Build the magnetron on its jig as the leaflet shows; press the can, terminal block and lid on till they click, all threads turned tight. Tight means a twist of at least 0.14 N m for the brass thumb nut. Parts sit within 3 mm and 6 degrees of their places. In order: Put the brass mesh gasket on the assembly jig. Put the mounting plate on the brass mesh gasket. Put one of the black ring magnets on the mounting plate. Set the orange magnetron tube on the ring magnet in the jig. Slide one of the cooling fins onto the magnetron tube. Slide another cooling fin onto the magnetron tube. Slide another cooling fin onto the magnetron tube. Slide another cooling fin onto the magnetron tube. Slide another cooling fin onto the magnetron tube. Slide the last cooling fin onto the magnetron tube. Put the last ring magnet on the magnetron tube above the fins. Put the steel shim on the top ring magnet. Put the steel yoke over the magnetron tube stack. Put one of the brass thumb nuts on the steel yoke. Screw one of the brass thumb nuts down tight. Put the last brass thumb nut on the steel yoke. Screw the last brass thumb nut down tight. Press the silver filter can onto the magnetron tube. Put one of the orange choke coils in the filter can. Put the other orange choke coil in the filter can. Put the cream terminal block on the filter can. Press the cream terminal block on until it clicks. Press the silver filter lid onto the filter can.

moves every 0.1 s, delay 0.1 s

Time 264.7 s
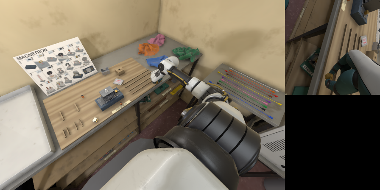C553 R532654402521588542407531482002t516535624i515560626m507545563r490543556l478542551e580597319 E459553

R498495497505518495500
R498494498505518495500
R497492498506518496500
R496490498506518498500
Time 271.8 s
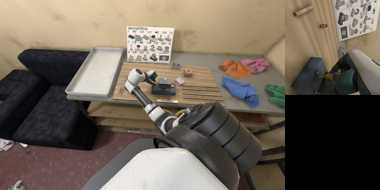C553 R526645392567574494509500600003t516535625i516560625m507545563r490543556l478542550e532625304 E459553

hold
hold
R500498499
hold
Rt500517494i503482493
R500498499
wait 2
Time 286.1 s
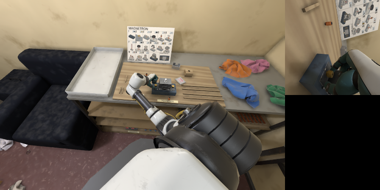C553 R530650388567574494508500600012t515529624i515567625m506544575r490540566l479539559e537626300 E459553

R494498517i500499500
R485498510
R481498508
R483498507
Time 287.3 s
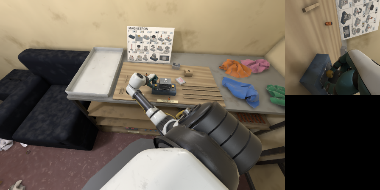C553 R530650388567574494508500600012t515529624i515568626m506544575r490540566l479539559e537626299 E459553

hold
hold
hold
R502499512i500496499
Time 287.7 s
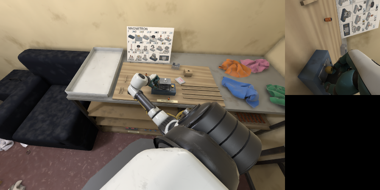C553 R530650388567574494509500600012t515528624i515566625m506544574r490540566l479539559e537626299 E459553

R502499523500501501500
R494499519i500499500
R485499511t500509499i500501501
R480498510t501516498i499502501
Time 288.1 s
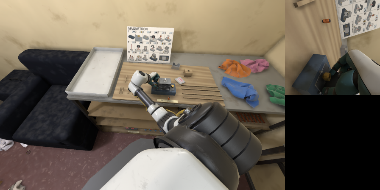C553 R529650394566575493510500600018t514521625i515562625m506544574r490540566l479539559e533624305 E459553

R483498508500499500500t501506499i500502500
R487497488t503509499i500502500
R493498467t503512498
R503499471t501506499
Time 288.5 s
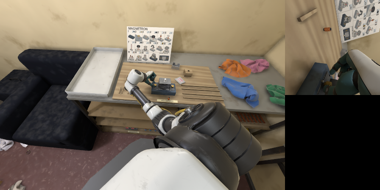C553 R524650392566575494509500600011t515528625i515564625m506544575r490540566l479539559e530626301 E459553

R511498492t499500500
R518498502t499497500
R522499501i499496499
R519499508t500498500i499494499
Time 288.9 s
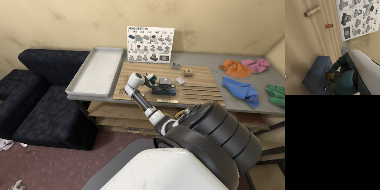C553 R528650389566575495508500600013t515529624i515570626m506544575r490540566l479539559e536626300 E459553

R508498518
R493498517i500499500
R485498509
R481499507i500502500
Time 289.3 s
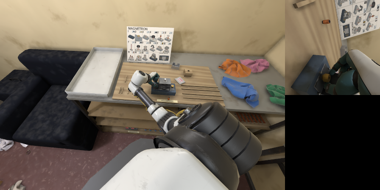C553 R529650394566575494509500600012t514527624i515564625m506544575r490540566l479539559e533624305 E459553

R483498507t502503500
R487497488t503507499
R492498467t503510499
R502499472
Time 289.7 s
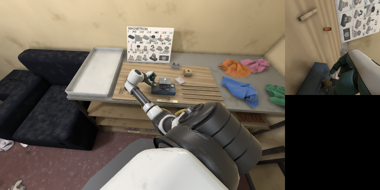C553 R524650392566575494509500600013t515527624i515565625m506544575r490540566l479539559e530626301 E459553

R511498493t500501500
R519498502t500499500
R522499501i499496500
R519499508i499495500
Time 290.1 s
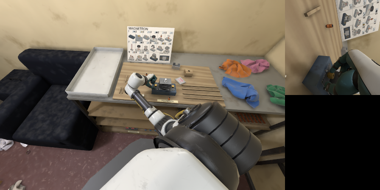C553 R527650388566575495508500600013t515529624i516570626m506544575r490540566l479539559e536626300 E459553

R509498518i500493499
R494498517i500498499
R485498509i499502500
R481499508t499500500
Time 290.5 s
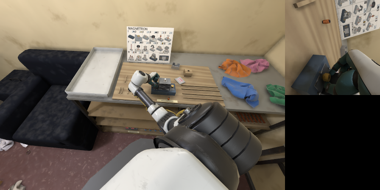C553 R529650394566575494509501600011t515527624i515563625m506544575r490540566l479539559e533624305 E459553

R483498508t501502500i500502501
R486497488t503506499
R492498467t503510499i500501500
R502499472
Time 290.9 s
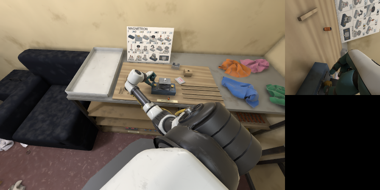C553 R524650392566575494509500600013t514526625i515565626m506544575r490540566l479539559e530626301 E459553

R511498492t501501500
R519498502t500499500
R523499501i499496499
R519499508
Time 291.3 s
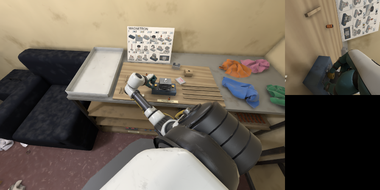C553 R528650388566575495508500600013t515529624i515570626m506544575r490540566l479539559e536626300 E459553

R509498518i500494499
R494498517i500499500
R484498509
R481498508t499500500
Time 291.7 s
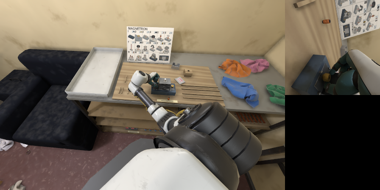C553 R529650394566575494509501600012t515527624i515564625m506544574r490540566l479539559e533624304 E459553

R483498510
R490497499t503507499i500501500
R498498486t503511498
R506499484t502510498
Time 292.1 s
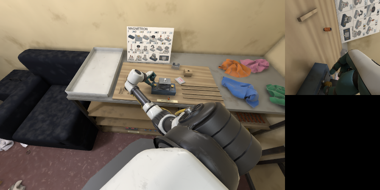C553 R524650394566575494509500600014t515525625i515565625m506544575r490540566l479539559e530624304 E459553

R510498490500499500500t501502500
R507497496500493500500t500499500
R503498497500487500500t499497501
R500498497500483500500
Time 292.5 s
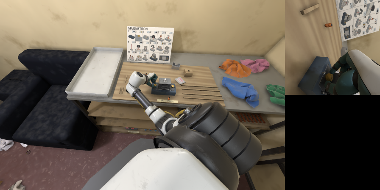C553 R527650391566575498503500600010t516530624i515565625m506544575r490540566l479539559e536626300 E459553

R500498496500482500500
R500498496500482500500
R500499497500482500500
R500499498500482500500
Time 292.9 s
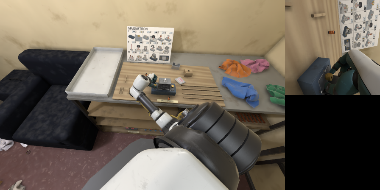C553 R527650391565575514479501598012t515528625i515565625m506544575r490540566l479539559e545627295 E459553

R500499497500482500500
R501498497500482500500
R501498497500483500500
R500498498501489500500
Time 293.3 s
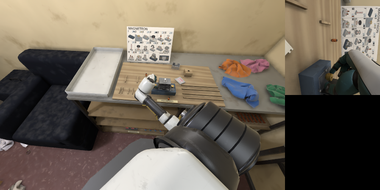C553 R527650391560574529455501589012t515528625i515565625m506544575r490540566l479539559e556626292 E459553

R499499499
hold
hold
hold
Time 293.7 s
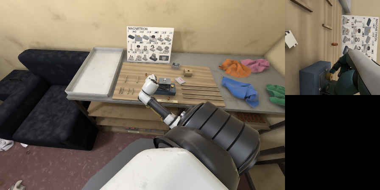C553 R527650391558574534449500586012t515528625i515565625m506544575r490540566l479539559e558625291 E459553

hold
R499499501t500506500i500496500
R499499502499499500500
Rt500506500
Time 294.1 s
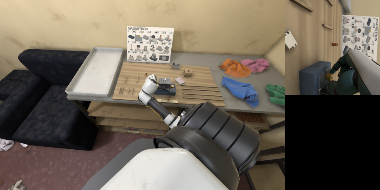C553 R527650391558575534449500586007t515532625i515563625m506544575r490540566l479539559e558625292 E459553

R499499500500501500500t500505500i500496500
R499499501500508500500t500500499i500496500
R498499501500515500500t500502499i500499500
R498499502500519500500t501516495i502486495m500500498r500501499l500500499
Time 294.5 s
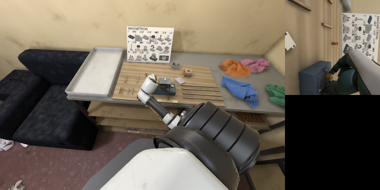C553 R527650392560575528458501591005t515532625i515561626m506544575r490540566l479539559e553626293 E459553

R498499502500520500500t503531487i505473487m500500497r500500497l500500497
R498498502500519500500t506540479i508464479m500500497
R498498502501519500500i507466480m500500497r500500497
R498498502501519500500t507539479i507466480m500500497r500500497l501501498
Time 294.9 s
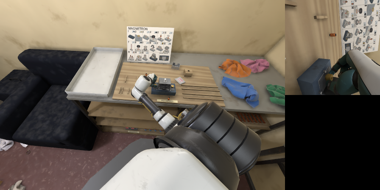C553 R527651392565575511483501599000t514536624i516558624m506544571r490540563l479539556e542627297 E459553

R496498502500520500500t507538480i507467481m500500497r500500497l501501498
R496497502500520500500m500500497r500500497l501501498
R495497502500519500500m500500497r500500497l500500498
R496497502500519500500
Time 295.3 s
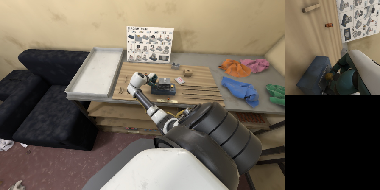C553 R527651392566575493510500599000t513537624i516557624m506544568r490540560l479541554e532625303 E459553

R496497503500520500500t509537480m500500497r500501497l500500498
R496497503500520500500
R496497503500520500500
R497497503500520501500t510537480m500500497r499501499l500501499
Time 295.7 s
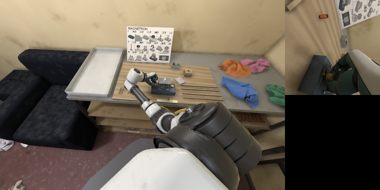C553 R528651392562574476536500593000t512537624i516557624m506544565r490541557l479541552e525621310 E459553

R497497503500518501500
R496497503500512501500
Rm500501499r500502499
R496497502
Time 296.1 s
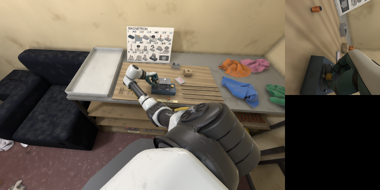C553 R528651392557575466552500585000t512536624i516557624m507545562r490542556l478541551e521617315 E459553

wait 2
Rt506520492i503483493
Rt500501500i500499500
Rt500498500i500502500
Rt500497500i500504500
Rt502492499i500508500m500499503r500499502l500499501
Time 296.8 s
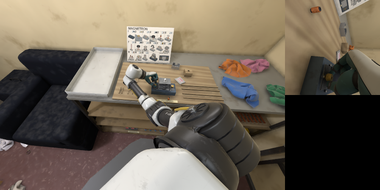C553 R527650392557575466552500585005t511533624i516560625m507545562r490543556l478541551e521617315 E459553

Rt503492499i499510500r500496503l501497503
Rt504494500i499506501m500498507r500499505l500498505
Rt502498501i499501501m500500506r500499504l500499503
Rt501501501m500500506r500502505l500500502
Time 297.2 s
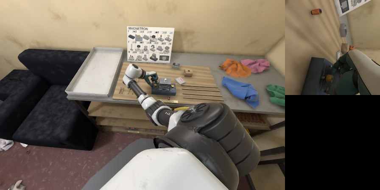C553 R527650392556575465552500585017t515525624i515569625m507544567r490541560l478539555e521617315 E459553

Rm500500502r500501504l501500502
Rm500500502
Rm500500502r500500502
Rr500499501l500500502
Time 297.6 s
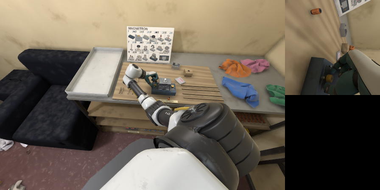C553 R527650392556575465552500586015t515526625i515567626m507544572r490542565l479539557e521617315 E459553

R500498499500499500500m499500502
R499498498500493500500m499500502r500499501l500500502
R499498497500486500500
R499498496500481500500m500500501
R499498496500480500500
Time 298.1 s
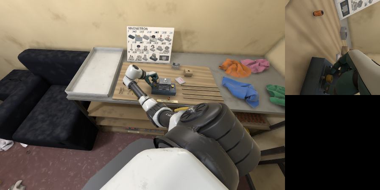C553 R527650392560575472541501591014t515526625i515567626m506544574r490541566l479539559e525620311 E459553

R499498496501481500500
R499499496501481500500
R500499496500481500500
R500499497500481500500
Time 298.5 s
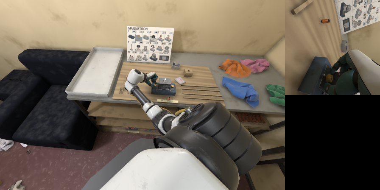C553 R527650392565575490515500599014t515526625i515567626m506543574r490541566l479539559e532625303 E459553

R500498497500481500500
R500498497500480500500
R500498496500481500500
R500499496500482500500
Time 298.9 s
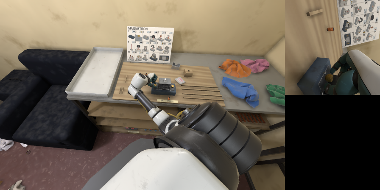C553 R527650392566575507488501599014t515526625i515567626m506543574r490541566l479539559e541627297 E459553

R500499497500488500500
R500498499
hold
hold
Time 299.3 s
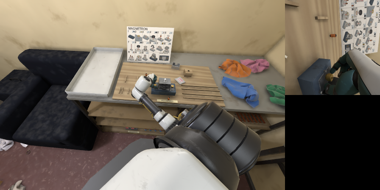C553 R527650391564575516475501597014t515526625i515567626m506543574r490541566l479539559e545627295 E459553

hold
R499499499501500500500t500505500i500494500
R499498500
Rt500505500i501493500
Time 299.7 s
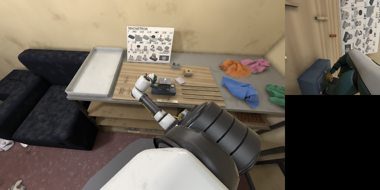C553 R527650392564575517475500597011t515528625i515565626m506543574r490541566l479539559e545627295 E459553

R499498500501502500500t500505500i501493500
R499499500500508500500t500500499i501493500
R499499501500514500500
R499499502500518500500t501515495i502484494m500500499r500500499l500500499
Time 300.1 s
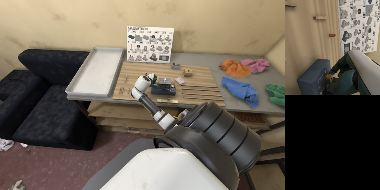C553 R527650392565575513481500598006t515531624i516559627m506544574r490541566l479539559e541627297 E459553

R499499501500520499500t503530488i505471485m500500497r500500497l501500497
R499498500500520500500t505540480i508463476
R499498501500519500500i508465478m500500497r500500497
R499498501500519500500t507540480i507465478m500500497r500500497l501500498
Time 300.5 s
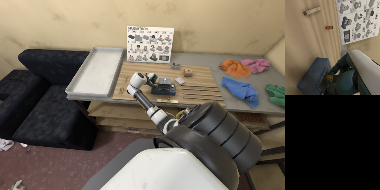C553 R527650392566575495508500600003t513532624i517556625m506544572r490540563l479539557e532625303 E459553

R499497500500519499500i507466479m500500497l500500498
R500497500500519500500t510541479m500500497r500500497l500500498
R500497500500520500500m500500497r500500497l500500498
R500497500500520500500
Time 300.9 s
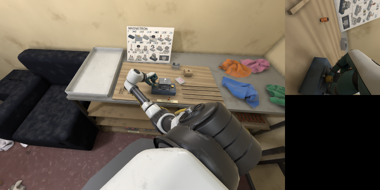C553 R527651392563575479533499594003t511531624i517555625m506544568r490540560l479539554e525621310 E459553

R500497500500519500500t511541480i507467480m500500497r500501497l500501498
R500497499499513500500
Rt512541479m500500497
hold
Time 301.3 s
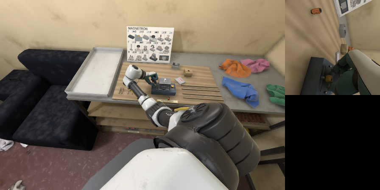C553 R527650392558574466552499585001t512533624i516555625m506544565r491541557l479540552e521617315 E459553

Rm500501498r499501499l500501499
hold
Rt505521493i504481492
Rt500499500i500499500m500499501r501499501l500499501
Rt500498500i500502500
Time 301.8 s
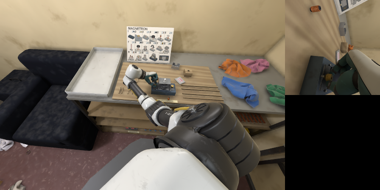C553 R527650392557574465552499585003t513533624i516557626m506545563r490542556l478541551e520617315 E459553

Rt500496500i500503500
Rt501493499i499508499m500500502r500500502l501500502
Rt502493500i499509499m500499505r499500504l501499504
Rt502496500i499508499m500500504r499499503l500499503
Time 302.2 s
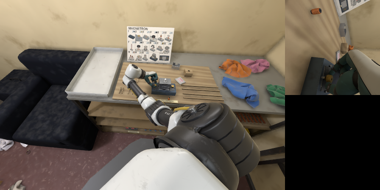C553 R527650392557574465552500585013t514526624i515564625m506544566r491541559l479540554e521616315 E459553

Rt502500500i500503500m500498505r499499506
Rm500499504l500500502
Rr500501503
Rt500501501m500500502r500500502
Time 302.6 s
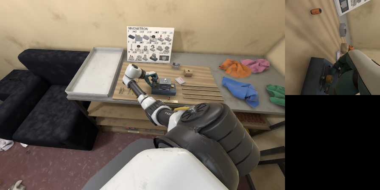C553 R527650392557574465552500585014t515526624i515568625m506542571r490540565l478539557e521616316 E459553

Rm500501502r500500501l501500502
Rr500500501
R500497499
R500489499m500501502l500500501
R500479499
R500469499
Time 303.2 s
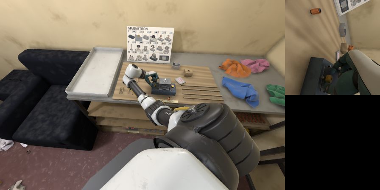C553 R527648392557574465552500585014t515527625i515568625m507543574r490540566l479539559e521616316 E459553

R500465498
R500465498
R500470498
R500477499
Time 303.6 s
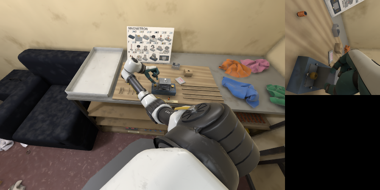C553 R527636392557575465552500585014t515527625i515567625m507544574r490540566l479539559e521615318 E459553

R500483499
R500490499
hold
hold
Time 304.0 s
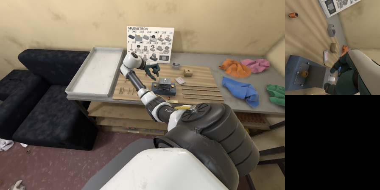C553 R527630392557574465552500585014t515527625i515567625m507544574r490540566l479539559e521614319 E459553

hold
B500498501
B499492503
B497484505
R502499500 B496475508
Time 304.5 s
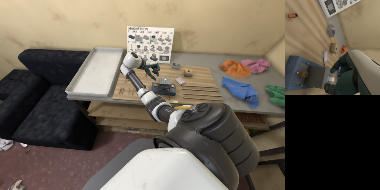C553 R528630393557574465552500585014t515527625i515567625m507544574r490540566l479539559e523614321 E459553

B496468510
B495462512
B494458513
B494455514
